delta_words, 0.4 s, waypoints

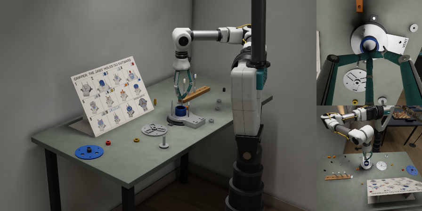R 115 916 2218, 0 100 0, 51 0 -86, 0, tips 0 -4 199, 6 4 200, -6 4 199. Base. Camera 1043, 0 40 92, 100 -1 0

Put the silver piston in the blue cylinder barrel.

R left 43 down 14 near 152 tipaway 0 open 24t500485500i509505500m491506500 B500500500
